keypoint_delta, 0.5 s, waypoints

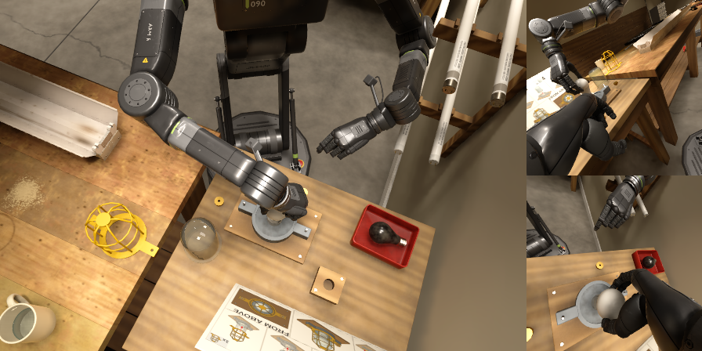R 69 831 284, -25 96 -8, 92 27 30, 51, tips 14 13 124, 24 80 125, 7 79 125, -10 42 56, -22 42 51. L 218 889 484, -35 94 0, 81 31 50, 27, tips 15 -18 124, 16 -76 125, 6 -44 74, -10 -40 66, -22 -39 60. Base. Camera 947, 4 91 40, 100 -4 0

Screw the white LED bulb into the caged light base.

R494501470534505615489496504t504519498i499492499m500492498r500501500l501500500 L500500500503501503496498498i500500500m500500500r500500500l501500499 B500500500
